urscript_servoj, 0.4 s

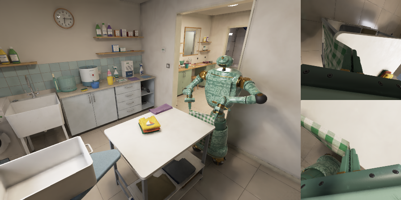R joints 34 34 -36 119 79 -104 -147, 462 -131 897, 31 37 -88, 76 -65 0, 2. L joints 87 47 -106 127 66 -87 26, 453 176 893, 48 -2 -88, 88 0 48, 2. Torso joints 328. Base. Camera 1722 728 1637, -57 -72 -40, -78 62 -2
servoj([0.5890, 0.5879, -0.6305, 2.0747, 1.3782, -1.8087, -2.5677]) # right
rq_move(251) # right
servoj([1.5173, 0.8217, -1.8512, 2.2103, 1.1441, -1.5182, 0.4582]) # left
rq_move(250) # left
set_torso([0.328])
set_base([0.000, 0.000, 0.0000])

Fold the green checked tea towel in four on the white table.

servoj([0.6099, 0.5041, -0.6062, 1.8930, 1.2673, -1.6978, -2.6864]) # right
rq_move(255) # right
servoj([1.4812, 0.7742, -1.8400, 2.0545, 1.0441, -1.4129, 0.3735]) # left
rq_move(249) # left
